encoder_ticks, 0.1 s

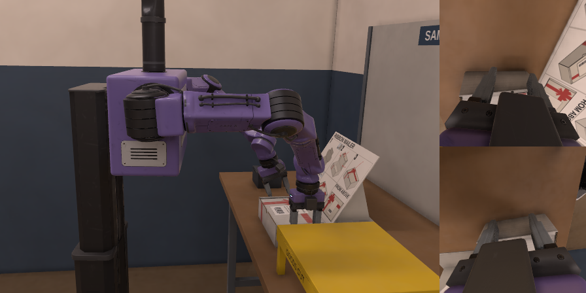R joints 94 1 52 75 89 65 -47, 495 21 75, 0 0 -100, -99 -11 0, 60. L joints 91 70 55 116 37 59 -38, 467 321 76, 34 4 -94, 94 11 34, 60. Torso joints 825. Base. Camera 202 -1111 603, 2 97 -24, 100 -2 2
3123,2058,2645,2900,3055,2791,1519,60,3089,2848,2674,3365,2472,2721,1620,60,825,0,0,2048

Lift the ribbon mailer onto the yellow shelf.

3069,2032,2635,2844,3048,2771,1515,60,3038,2801,2666,3322,2440,2674,1686,60,826,0,0,2048
